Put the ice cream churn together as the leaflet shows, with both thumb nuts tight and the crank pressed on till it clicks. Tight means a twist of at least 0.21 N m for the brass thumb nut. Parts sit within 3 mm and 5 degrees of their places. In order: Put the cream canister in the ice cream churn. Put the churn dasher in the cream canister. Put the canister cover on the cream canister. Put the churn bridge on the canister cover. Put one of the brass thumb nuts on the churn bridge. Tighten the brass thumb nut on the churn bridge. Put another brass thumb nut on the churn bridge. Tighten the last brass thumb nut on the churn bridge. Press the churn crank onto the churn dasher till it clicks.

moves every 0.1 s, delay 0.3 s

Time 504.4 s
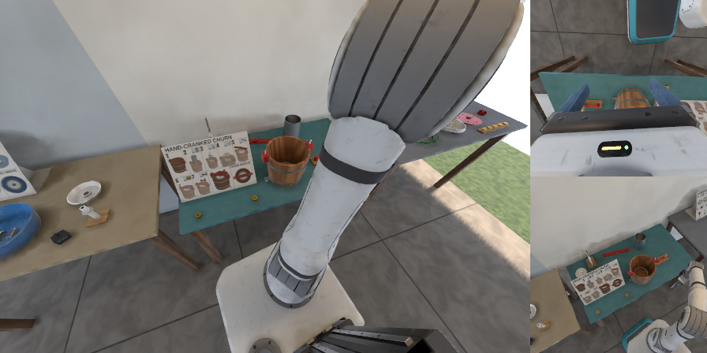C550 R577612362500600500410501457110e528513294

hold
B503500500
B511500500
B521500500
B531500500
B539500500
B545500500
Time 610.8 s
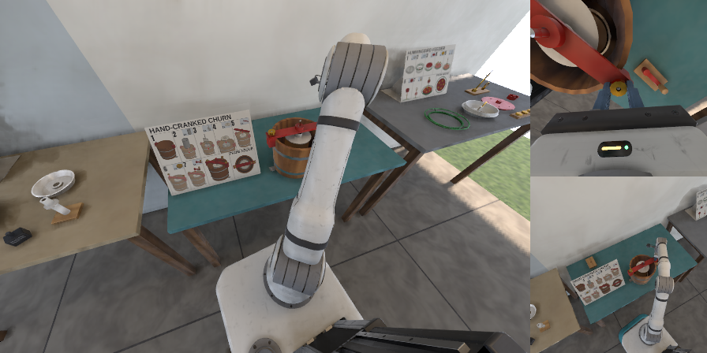C550 R567610423501600500562500578028e538531337

R499500500500555500511
R499500500500535500500
R499500500500513500500
hold
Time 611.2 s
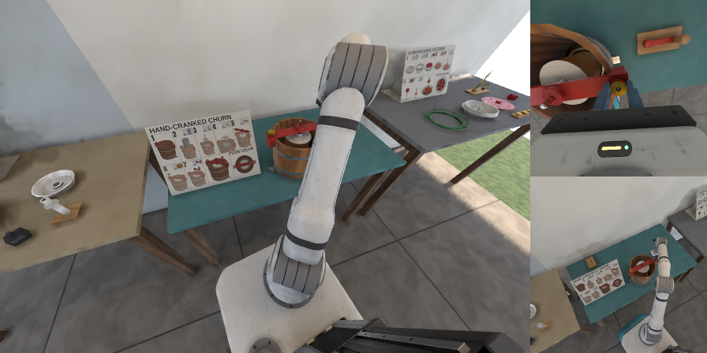C550 R567610423500600500600500504028e538531337

hold
hold
R500499500500475500500
R500500500500451500500
R500500500500442500500
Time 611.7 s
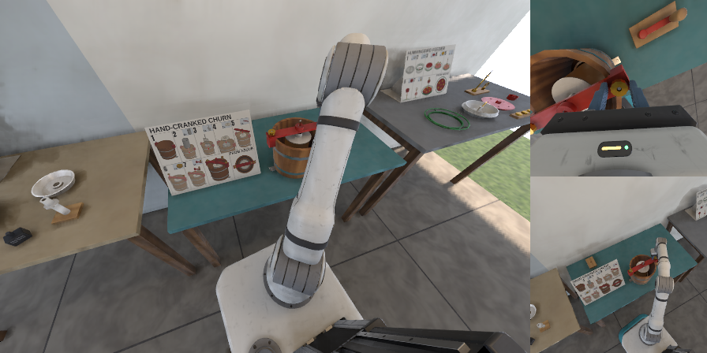C550 R566610423500600500600500492039e538531337

R500500500500441500500
R500499500500440501500
R500500500500440501500
R501500500500441500500
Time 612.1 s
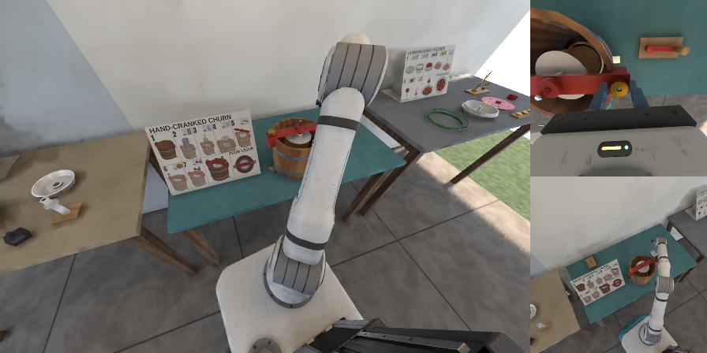C550 R566610423501600500582500557039e538531337

R500500499500441500500
R500499500500440501500
R500500500500440501500
R500500500500441500500
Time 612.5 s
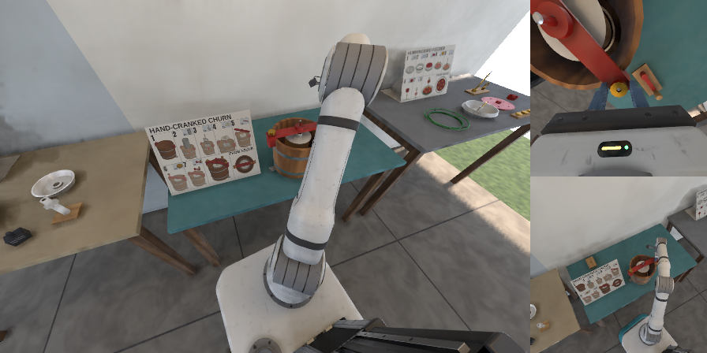C550 R566610423501600500508500600039e538531337

R500500500500441500500
R500499500500441500500
R500500500500441500500
R500500499500440500500
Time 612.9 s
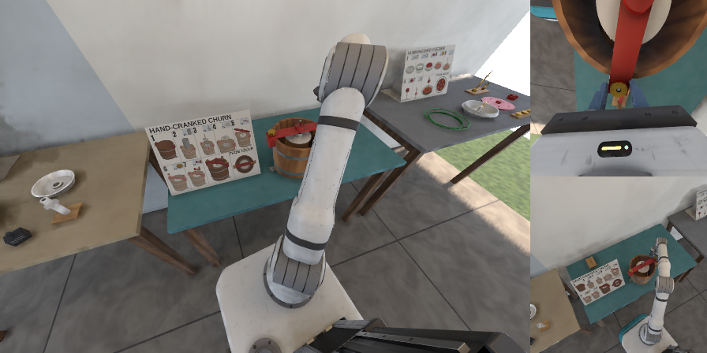C550 R566610423500600500428500569039e538531337

R500500500500440500500
R500500500500441500500
R500500500500441500500
R500499500500441500500
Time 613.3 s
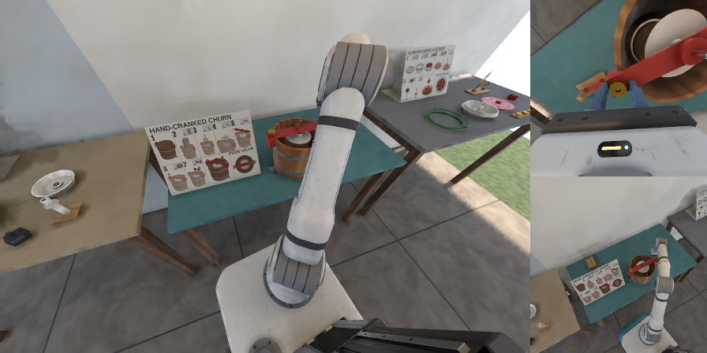C550 R566610423500600500401500487039e538531337

R500499500500441500500
R500500500499440500500
R500500500499440500500
R500500500500441501500
